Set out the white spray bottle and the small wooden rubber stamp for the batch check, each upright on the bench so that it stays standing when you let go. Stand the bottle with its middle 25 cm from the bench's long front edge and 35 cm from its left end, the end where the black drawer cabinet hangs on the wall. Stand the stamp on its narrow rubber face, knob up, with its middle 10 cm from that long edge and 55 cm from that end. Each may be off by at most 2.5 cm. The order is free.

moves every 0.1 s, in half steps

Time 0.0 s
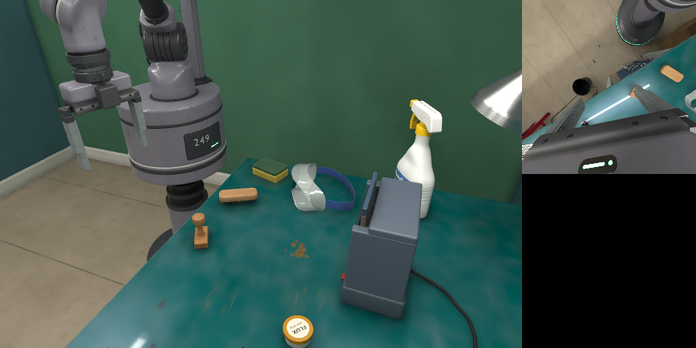C530 R425582409500600500568500574110e425484483

R500500500500500500465
R506506501
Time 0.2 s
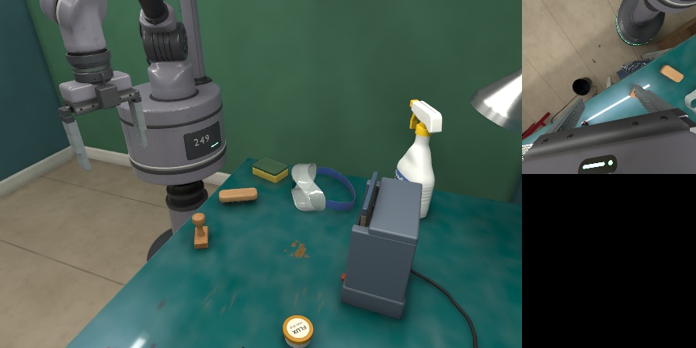C530 R425582409500600500568500574110e425484483

R514514502
R531528504
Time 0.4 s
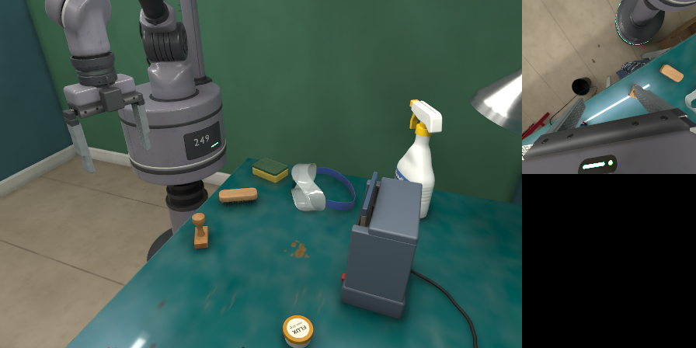C530 R427584410500600500568500573098e426484483

R551546506
R565560507
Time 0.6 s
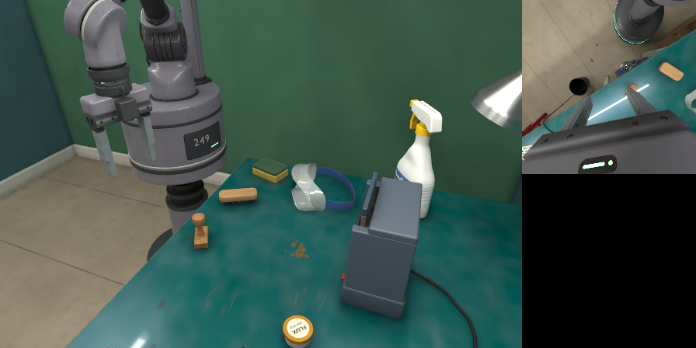C530 R433590410500600500568500574075e428485481

R573570508
R579574509
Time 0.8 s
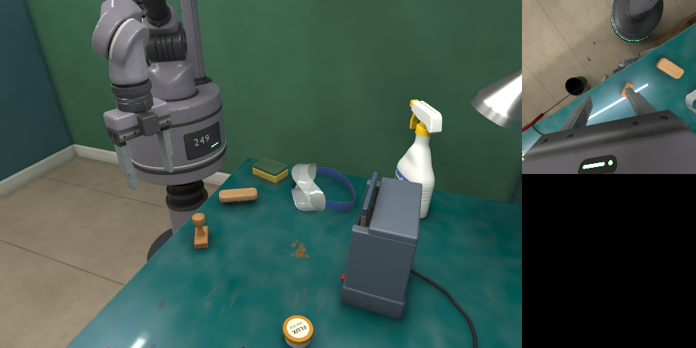C530 R442598411499600500568500574075e432488479

R580574511
R576570509
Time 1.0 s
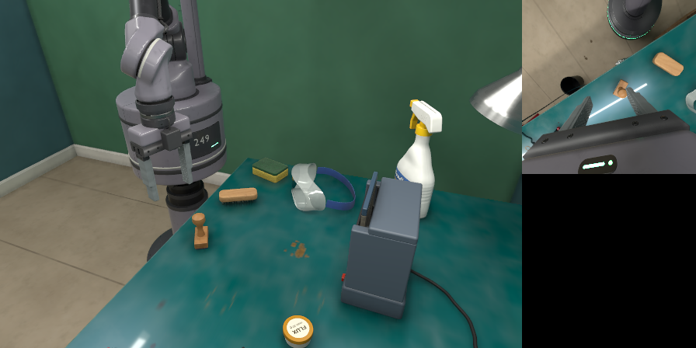C530 R450607412499600501568500574075e437491476

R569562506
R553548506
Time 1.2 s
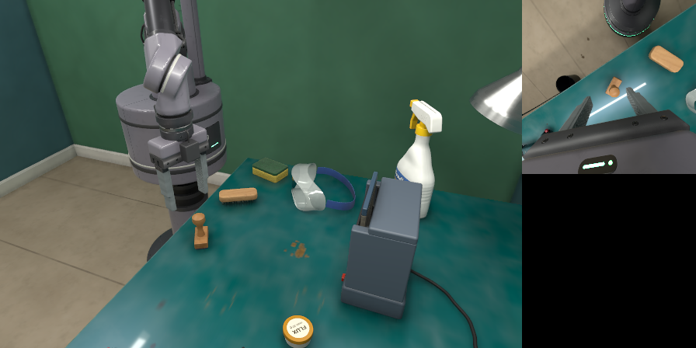C530 R457613413499600501568500574075e441495474

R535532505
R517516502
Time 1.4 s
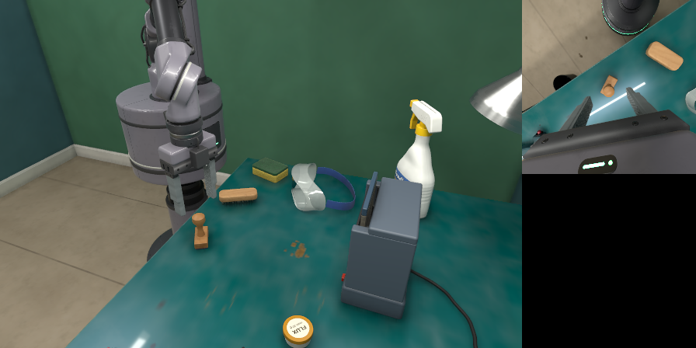C530 R460616414499600500568500574075e444497473

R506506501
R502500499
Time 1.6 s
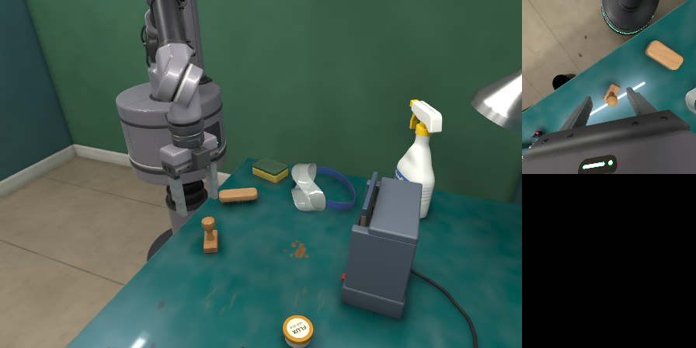C530 R461616414500600500568500574075e444497473

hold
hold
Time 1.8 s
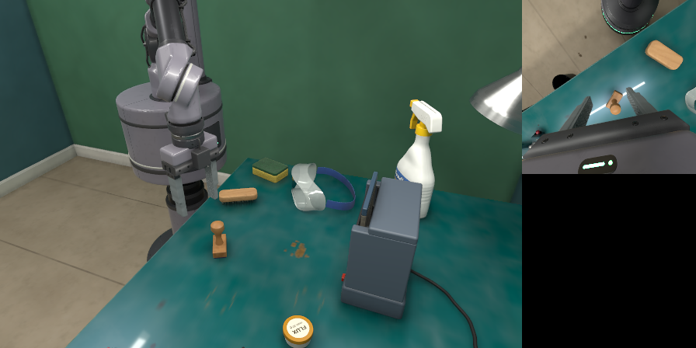C530 R461616414500600500568500574075e444497473

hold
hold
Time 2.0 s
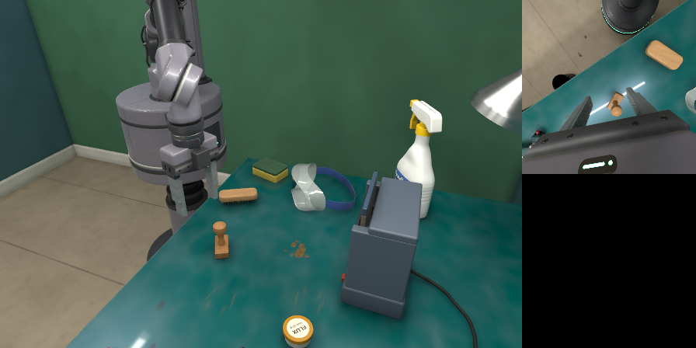C530 R461616414500600500568500574075e444497473

hold
R508502494
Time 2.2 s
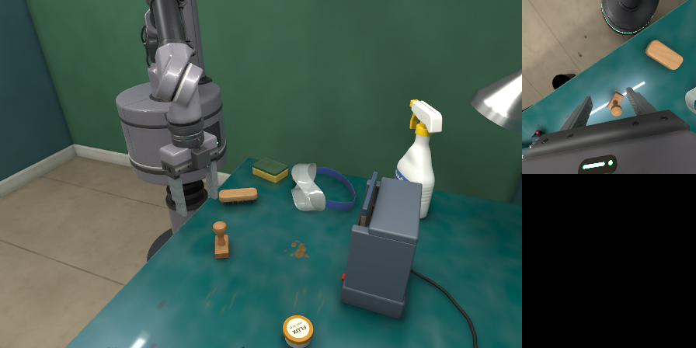C530 R461616413500600500568500574075e444497473

R518504488
R533508477
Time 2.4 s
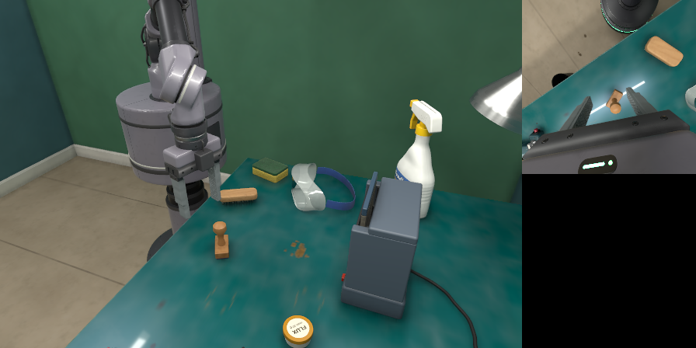C530 R463617412500600500568500574075e445498472

R544512468
R544526468
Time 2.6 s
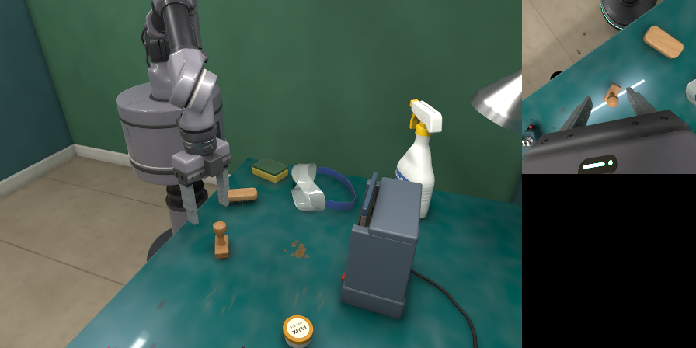C530 R468618408500600500568500574075e447502470

R534538475
R520546487
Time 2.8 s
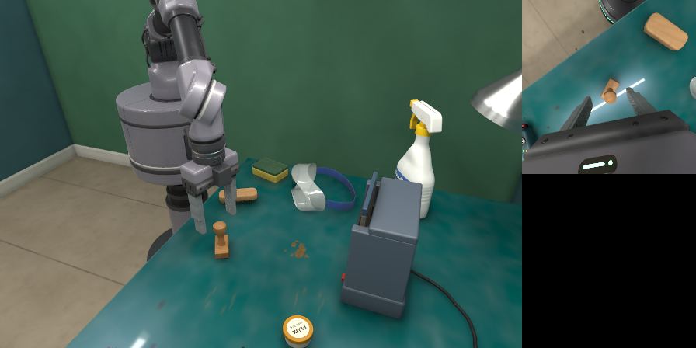C530 R472623406500600501568500574075e450507467

R508546494499500498460
R502536499499500498460
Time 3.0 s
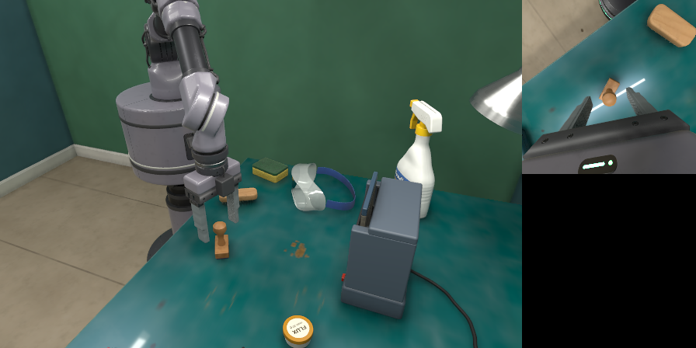C530 R472628405500600501568500574075e451511465

R500520500499500498460
R500508500
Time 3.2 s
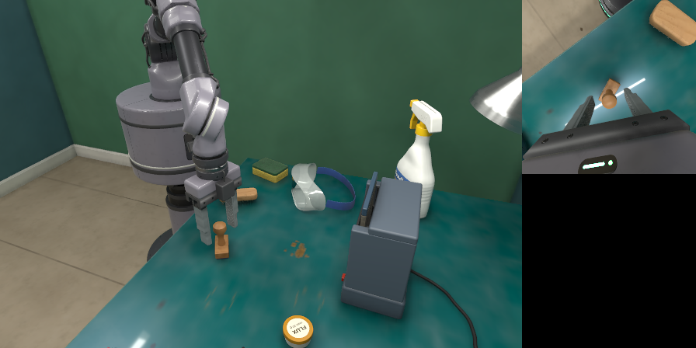C530 R472630405500600500568500574054e451512465

R500502500500500500460
R500500500500500500460
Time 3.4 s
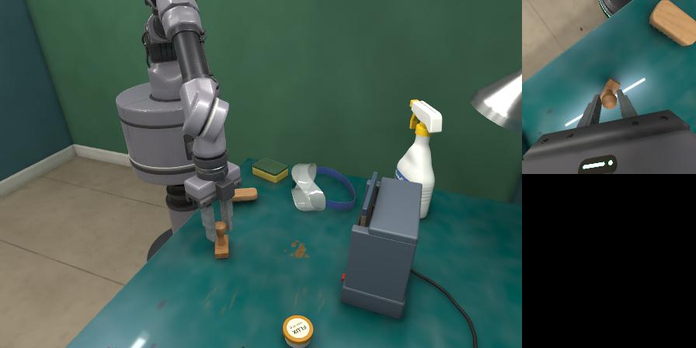C530 R472630405500600500568500574034e451513464

R500500500500500500465
hold
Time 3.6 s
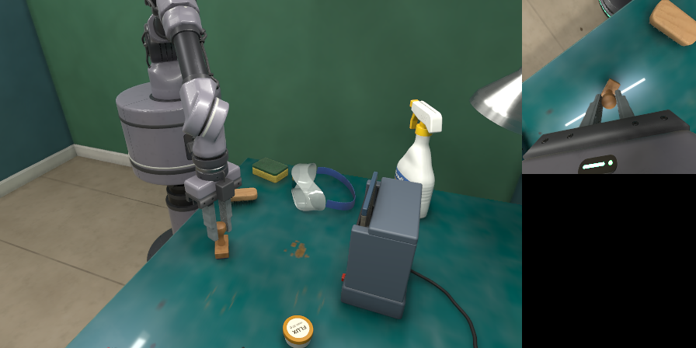C530 R472630405500600500568500574028e451513464

hold
R499488498
R498478497
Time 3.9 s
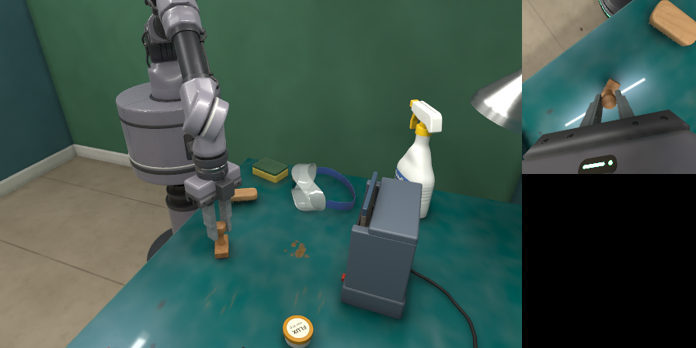C530 R472629405500600500568500574028e451512465

R491470492
R482468481
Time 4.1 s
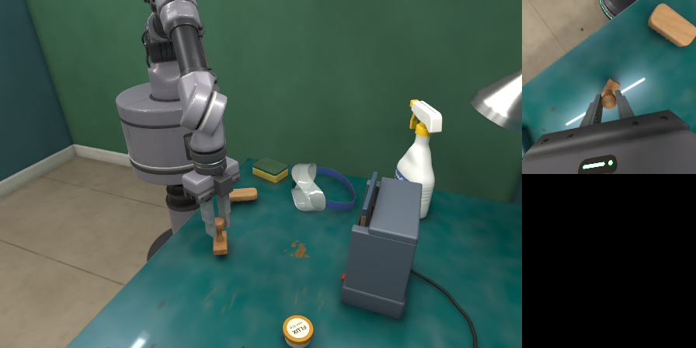C530 R471626404500600500568500574028e450510465

R467478462
R455492446
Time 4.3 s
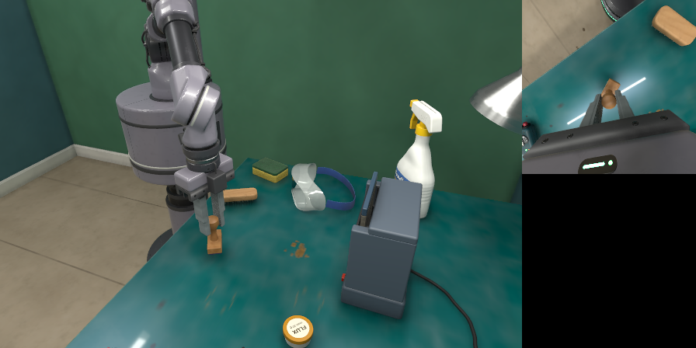C530 R468623401500600500568499574028e448511464

R445500434
R442502431
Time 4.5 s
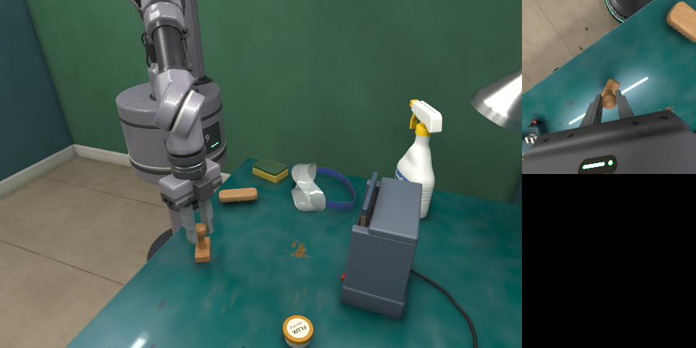C530 R462623394501600501568499574028e445516461

R445506437
R454510445
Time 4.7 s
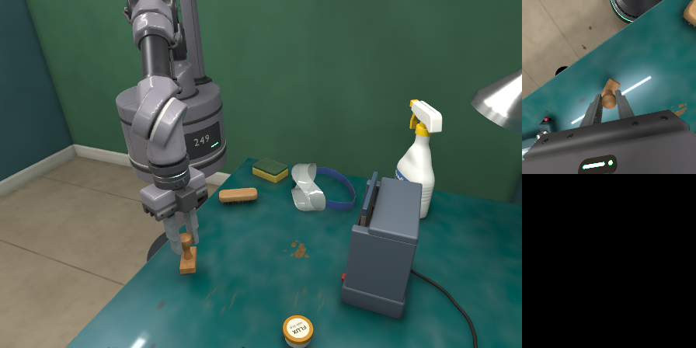C530 R456623387501600501568499574028e441523457

R469514461
R483514478
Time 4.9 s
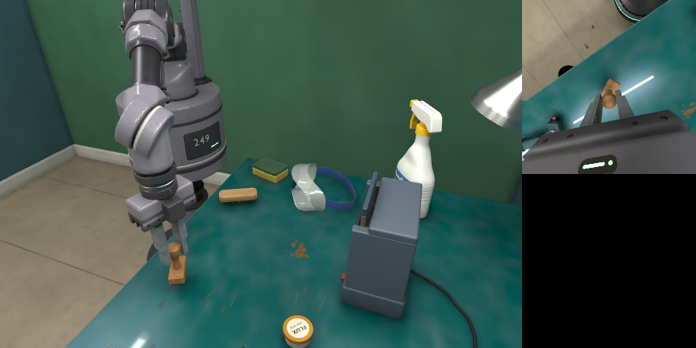C530 R452625382501600501568499574028e439529455

hold
R499502498498500501500
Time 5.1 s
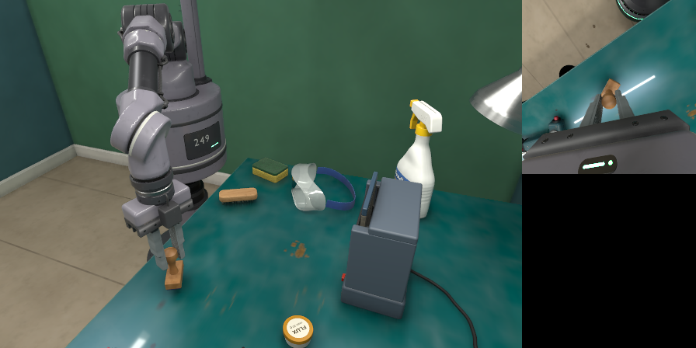C530 R451626381500600501568499574028e439530455

hold
hold
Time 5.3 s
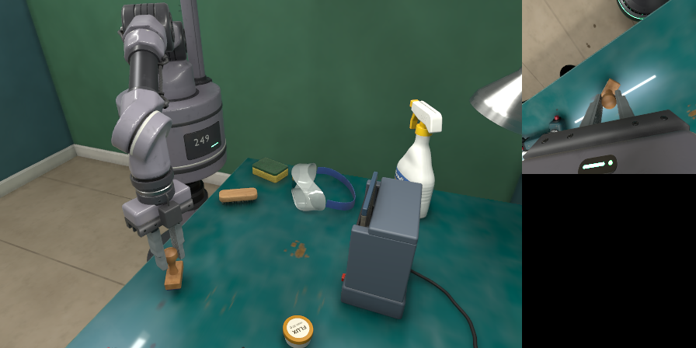C530 R451626381500600500568500574028e439530455

R501510502
R501520502
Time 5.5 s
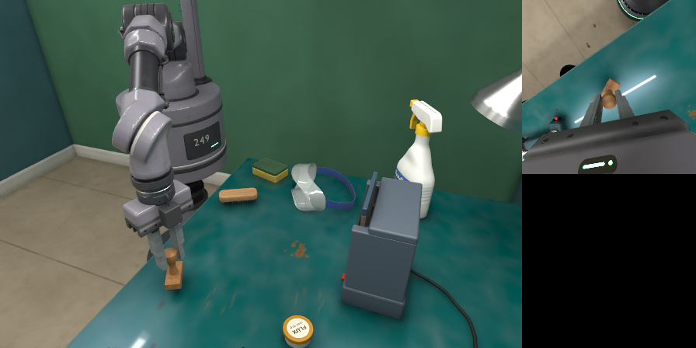C530 R451627381500600500568500574028e439530455

R502520499
R500516500
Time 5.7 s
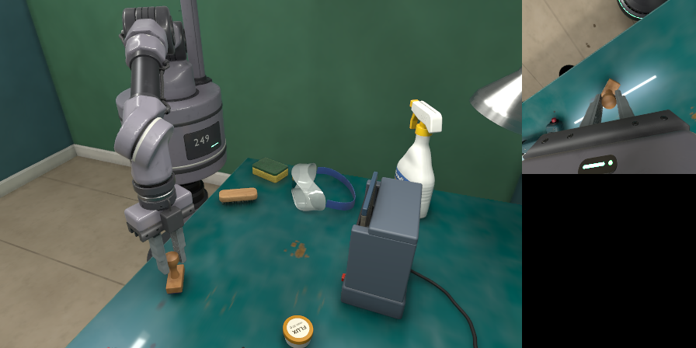C530 R452629381500600500568500574028e439532454

hold
R500502500
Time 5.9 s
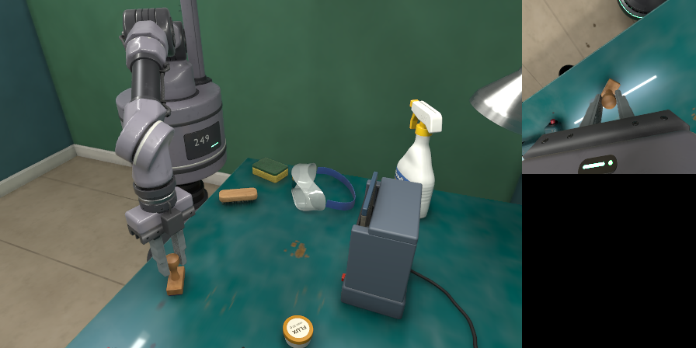C530 R451630381500600500568500574028e439532454

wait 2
R502502499500500500540
R502502499500500500540
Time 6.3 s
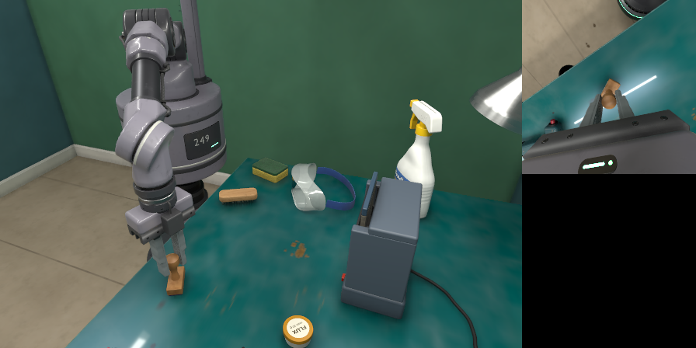C530 R451630381500600500568500574028e439533454

R500502500500500500540
R500502500502500499540
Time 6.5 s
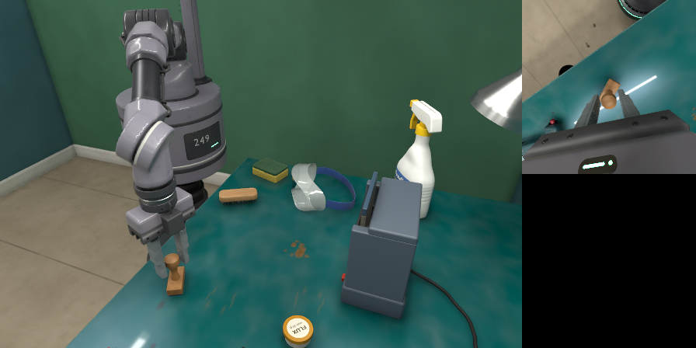C530 R452630381500600500568500574051e439533454

R500500500500500500524
hold
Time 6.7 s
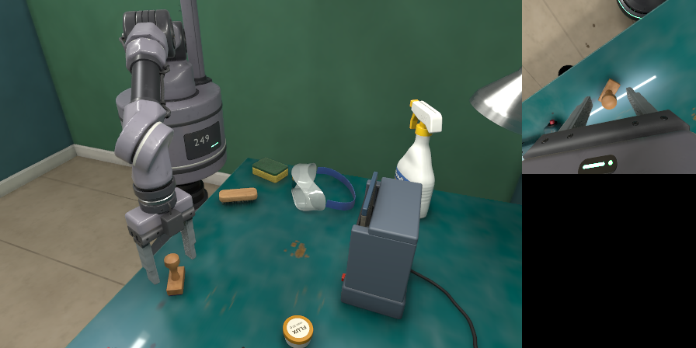C530 R451630381500600500568500574075e439533454

hold
hold
hold
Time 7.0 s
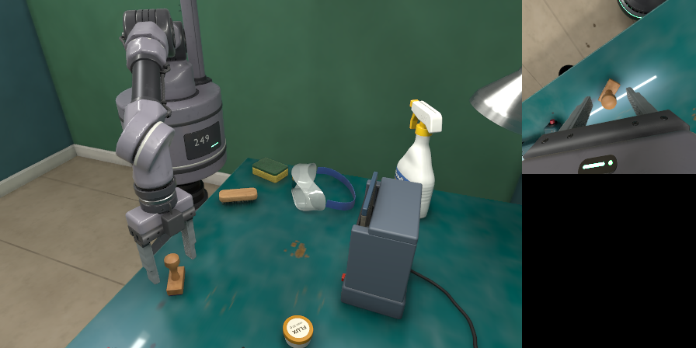C530 R452630381500600500568500574075e439533454

hold
R500488500
R500472500
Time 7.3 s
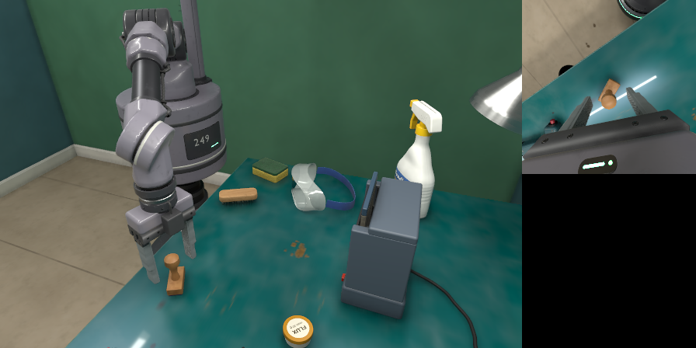C530 R452629381500600500568500574075e439532454

R504450502
R509436505499500498500
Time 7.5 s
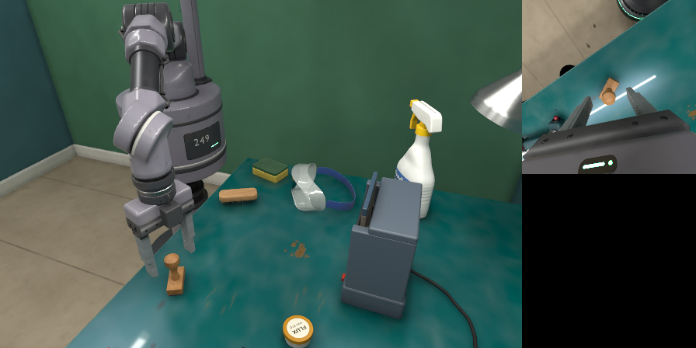C530 R452624381500600500568500574075e439529455

R528438513496502495500
R550446524493506495500
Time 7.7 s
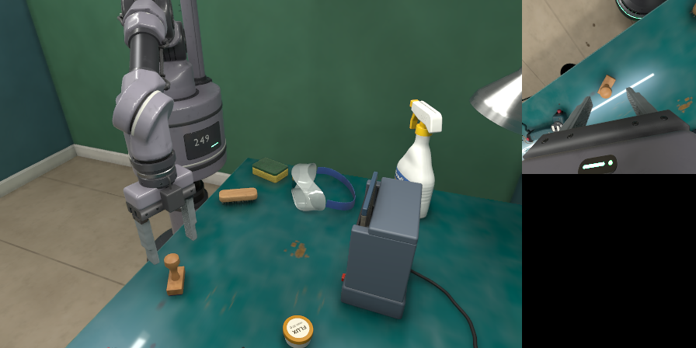C530 R455617382501600498568500573075e440522457

R572452532489508493500
R585456540488508492500
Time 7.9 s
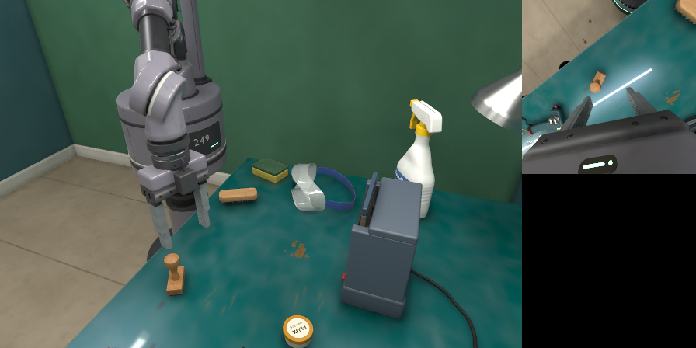C530 R462612386504600494570502571075e443513462

R589458541487508490500
R592458542487508490500
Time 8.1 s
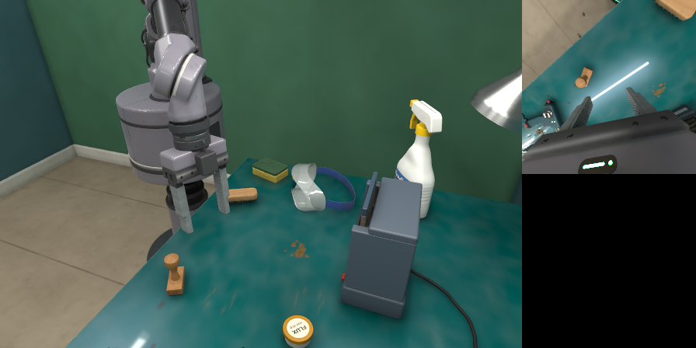C530 R472607390507599488573503569075e447505467

R592458542487508490500
R592458542487508490500
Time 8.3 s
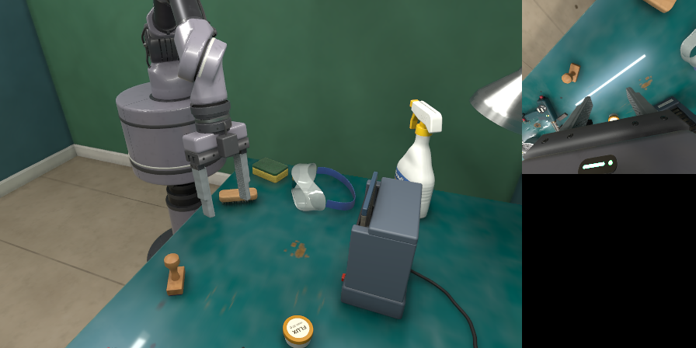C530 R482602395510598483575504566075e450499473

R589458541487508490500
R589458541487508490500
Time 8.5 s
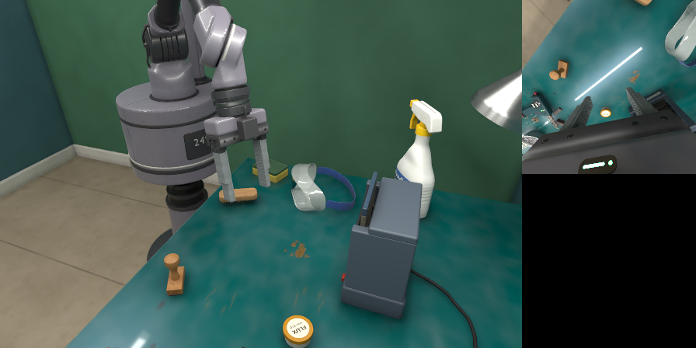C530 R492598400512597477577505563075e453494479

R591458540488508489500
R591458540488508489500
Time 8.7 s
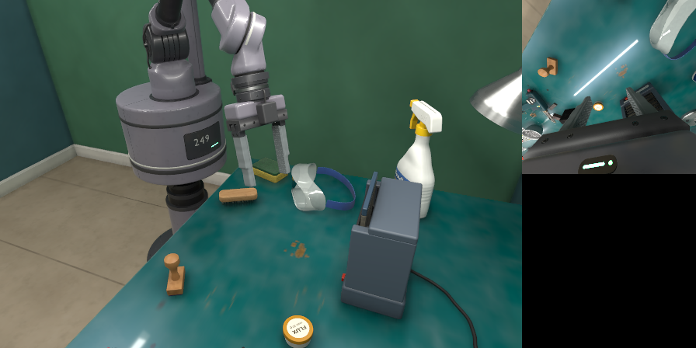C530 R502593404515595472580505560075e456491484

R589458541487508490500
R589458541487508490500
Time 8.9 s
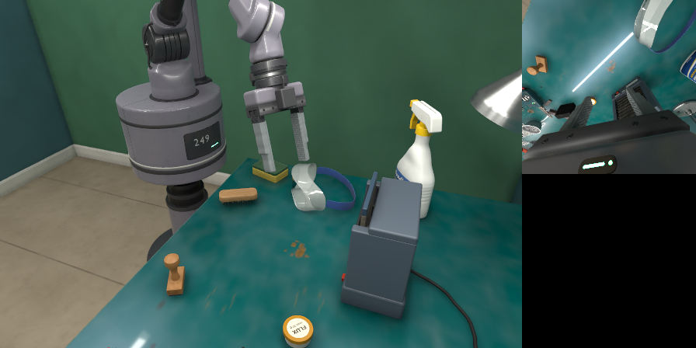C530 R512588409517592466582506557075e459488489

R591458540487508490500
R591456540487508490500
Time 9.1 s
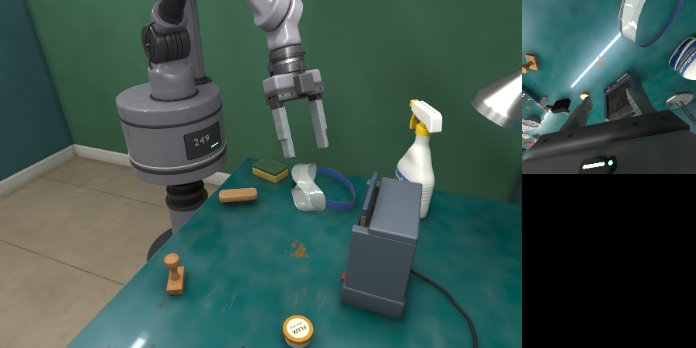C530 R522584413519590461584506554075e462486494

R590456543487508490500
R589458541487510490500
